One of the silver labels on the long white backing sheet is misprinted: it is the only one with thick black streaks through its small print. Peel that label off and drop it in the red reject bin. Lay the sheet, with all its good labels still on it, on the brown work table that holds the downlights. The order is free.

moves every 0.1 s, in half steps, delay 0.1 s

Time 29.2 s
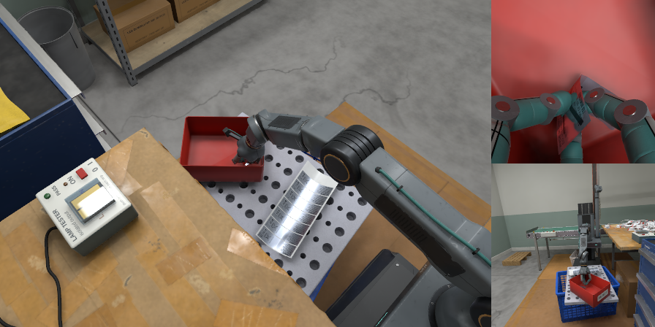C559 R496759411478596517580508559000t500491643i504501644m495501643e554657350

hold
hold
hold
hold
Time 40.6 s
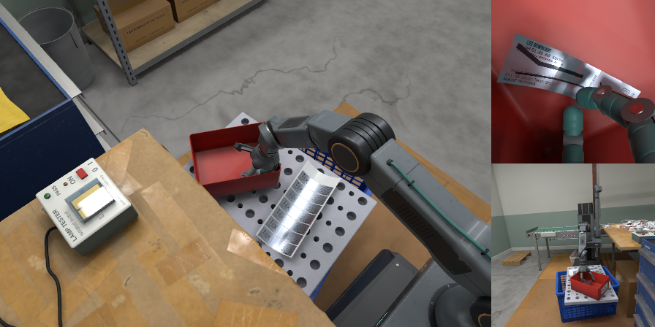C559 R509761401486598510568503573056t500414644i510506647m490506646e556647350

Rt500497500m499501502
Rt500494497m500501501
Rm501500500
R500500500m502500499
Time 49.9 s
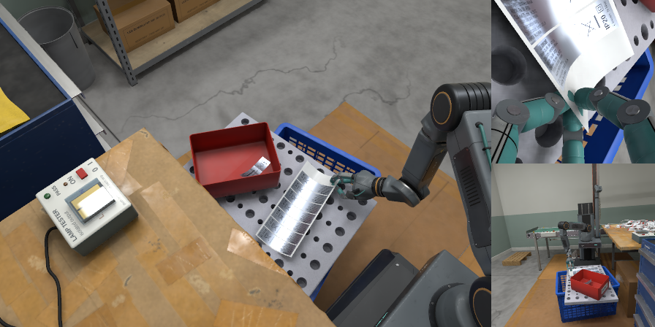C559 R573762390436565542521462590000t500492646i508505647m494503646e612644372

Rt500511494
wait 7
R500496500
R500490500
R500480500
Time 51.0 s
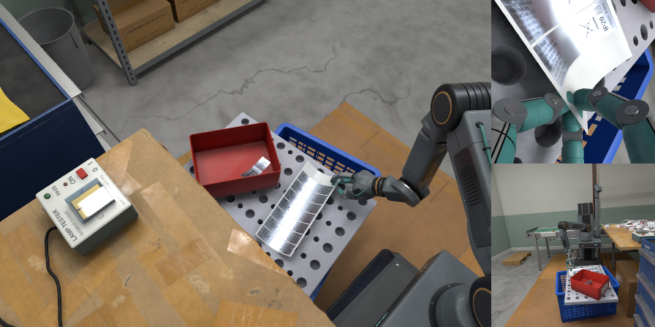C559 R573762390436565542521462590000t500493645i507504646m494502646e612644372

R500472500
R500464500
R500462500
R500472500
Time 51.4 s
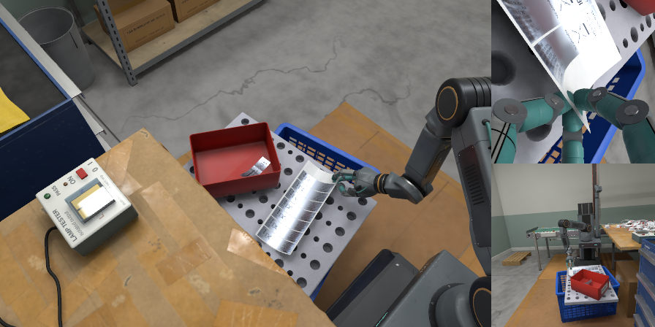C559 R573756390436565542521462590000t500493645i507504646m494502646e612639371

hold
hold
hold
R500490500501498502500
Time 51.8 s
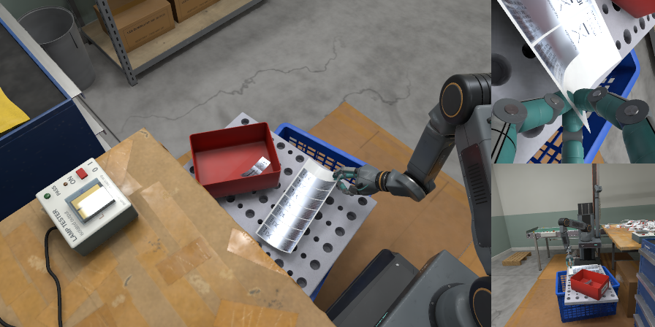C559 R573753390436565542521462590000t500493645i507504646m494502646e612635370

R500476500499494503500
R498452501500490504500
R499430503498486505500
R497408504499480507500
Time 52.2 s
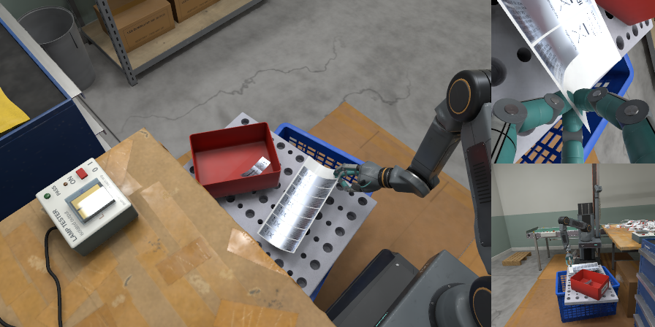C559 R573747390434564539518462591000t500493645i507504646m494502646e614631369

R495392503499476507500
R487384502501470506500
R479380504501466506500
R469376505501462506500
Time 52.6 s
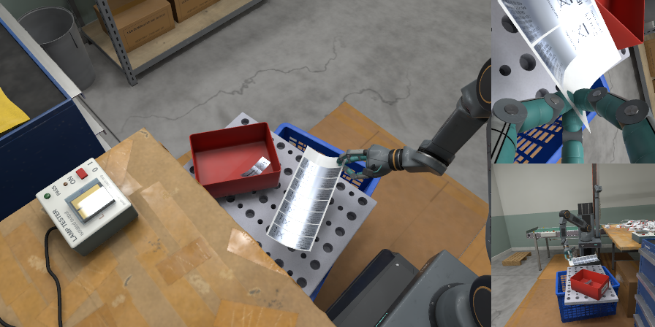C559 R571727390426561528505463593000t500493645i507504646m494503646e617615361

R461372507500460504500
R455368505500456504500
R453366504500454504500
R448368499499454503500
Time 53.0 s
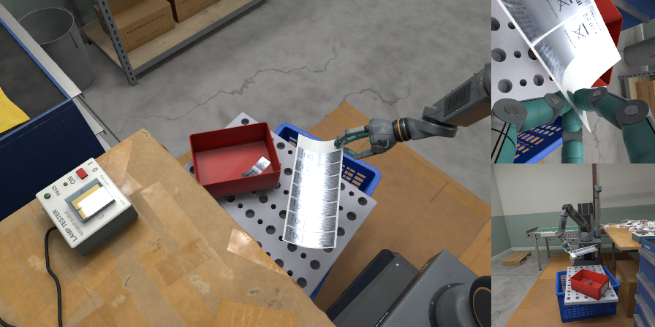C559 R563703391419558509482462591000t500493645i507504646m494503646e616600350

R444372492499454503500
R434378480499454503500
R425384471499456503500
R413390461499456503500
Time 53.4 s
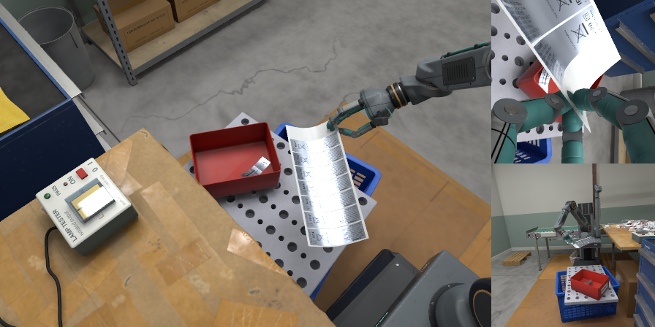C559 R553680388420558485458462582000t500493645i507504646m494503646e611591341

R407398453499456503500
R403406446499458503500
R401416438499460503500
R398432431499466503500
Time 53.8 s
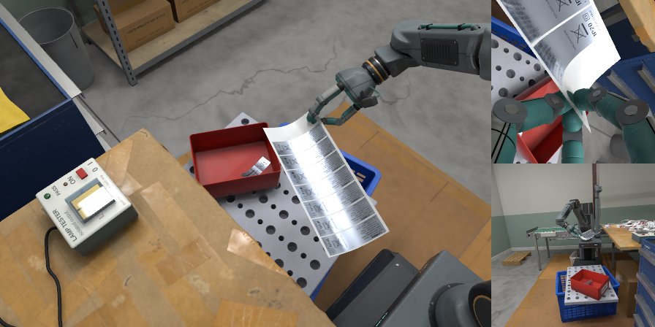C559 R536661379426557464437462568000t500493645i507504646m494503646e603588336

R395448421499470503500
R392464411499474503500
R391476405498478501500
R390484403498482501500
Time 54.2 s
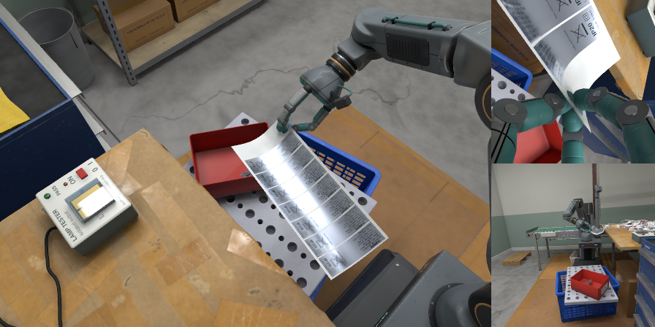C559 R517651364434557451426461555000t500493645i507504646m494503646e592587330

R392490402498484501500
R396496405499486503500
R399504408501488502500
R405512409501492502500
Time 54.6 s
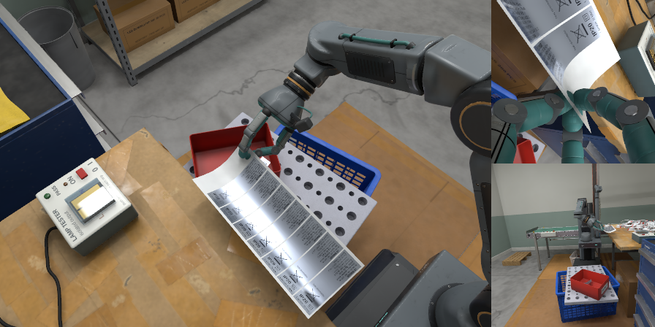C559 R497650346440557444421462547000t500493645i507504646m494503646e582587324

R411518413500494500500
R423524423
R434530437498498501500
R452538455499498503500
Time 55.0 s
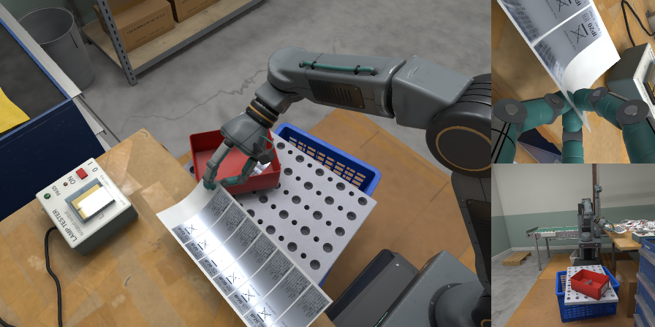C559 R481653330442557442419462544000t500493645i507504646m494503646e573589319

R468542469
R484542481
R493538490
R498532496
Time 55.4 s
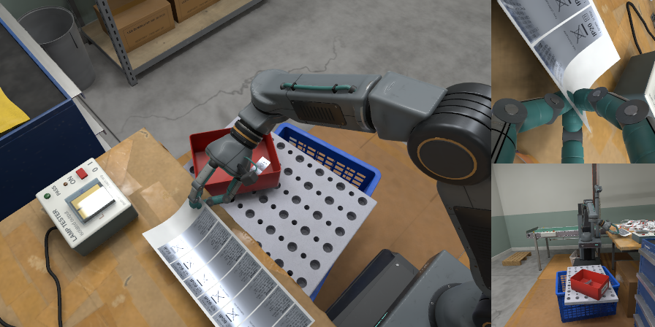C559 R475660325442556441419461543000t500493645i507504646m494503646e567592317

R501524497
R502516499
R502510499
hold
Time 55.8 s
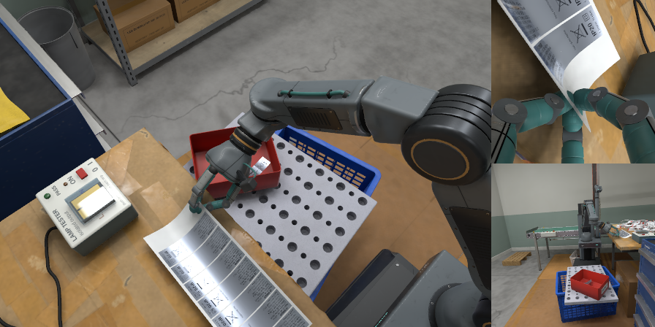C559 R475664324442556441419461543000t500493645i507504646m494503646e566593318

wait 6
R503502501t500509495i486492491m513493492
Rt500500498i496498495m503499496
Rt500490500i507504499m491506500
R502502499t500486501i511507500m487508501
Ri512507501m488508502
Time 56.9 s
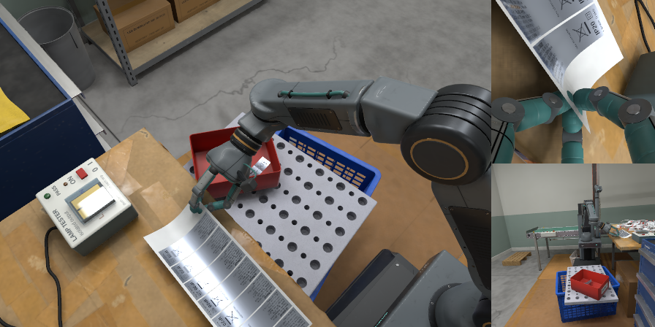C559 R475664325442556441419461543002t500491645i508505645m493503645e566593318

Ri508505502
Ri503502501
hold
hold
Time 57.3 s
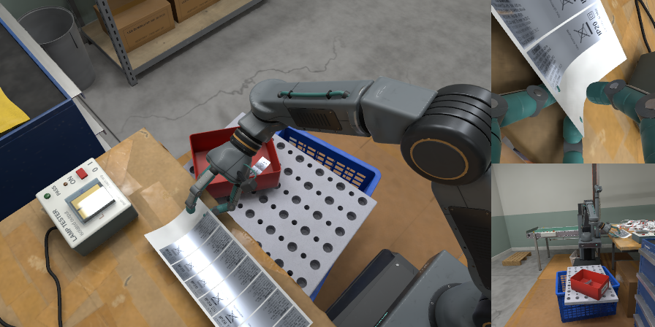C559 R475665324442556441419461543027t500478646i519511647m481511647e566593318

R504500503t500499500i501500500m499501500
R507500505
R512500510t500499500
R516500514
R523498520
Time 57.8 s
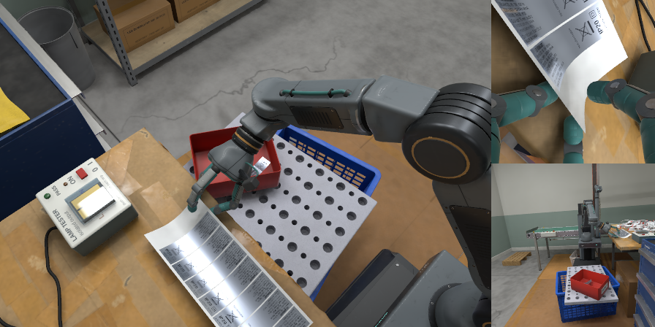C559 R476664326442556441419461543029t500477646i520511647m480511647e566593319

R528494524
R533484530
R538474535
R542460539
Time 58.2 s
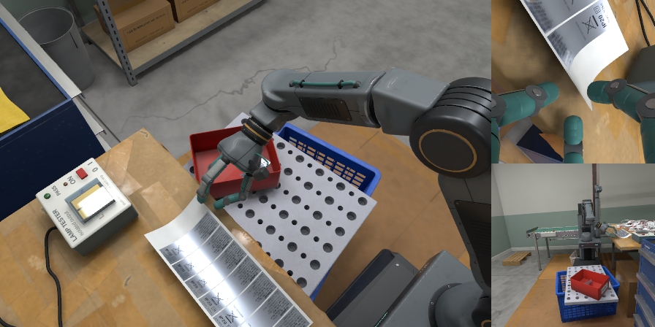C559 R481662330442556441419461544029t500477646i520511647m480512647e569592320

R544446543
R547432544
R548426545
R546428542
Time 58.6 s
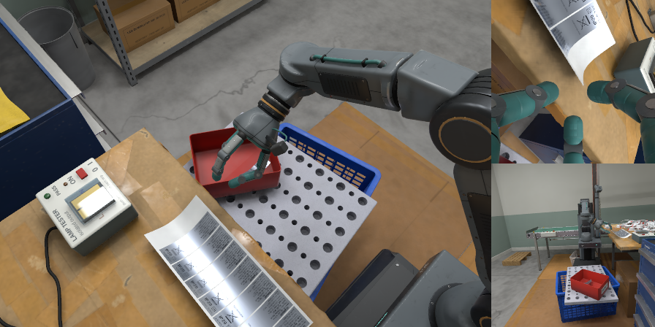C559 R489652338442556441419461544029t500477646i520511647m480512647e575589322

R540438536
R531454527
R522468516
R512484510
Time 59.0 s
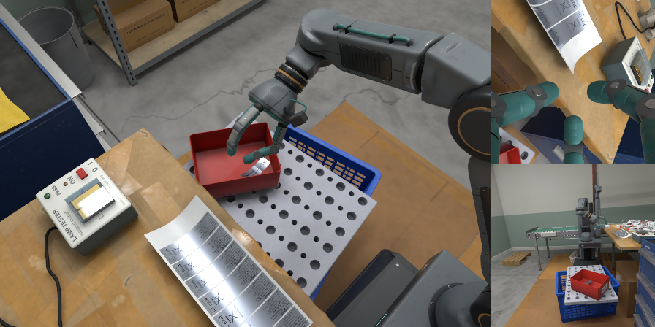C559 R496641344442556442419461543029t500477646i520511647m480512647e580587322

hold
hold
hold
hold
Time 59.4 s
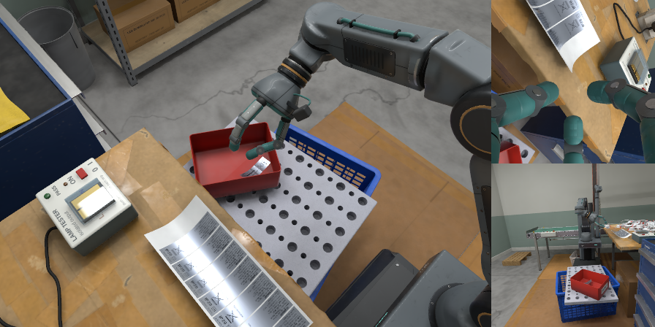C559 R497639345442556441419461543029t500477646i520511647m480512647e581587323

hold
hold
hold
hold
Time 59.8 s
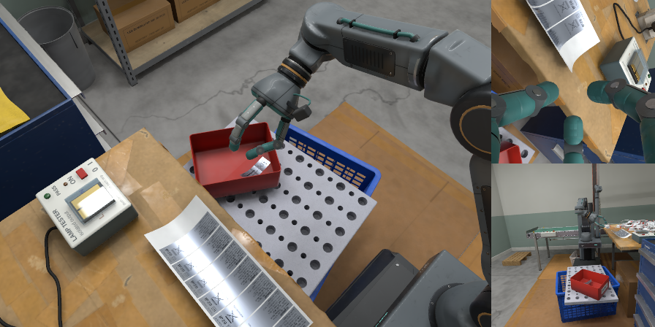C559 R497639345442556441419461543029t500477646i520511647m480512647e581587323

hold
hold
hold
hold
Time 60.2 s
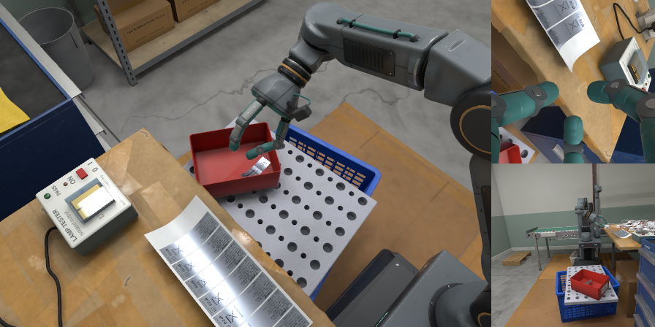C559 R497640345442556441419461543029t500477646i520511647m480512647e581587323

done
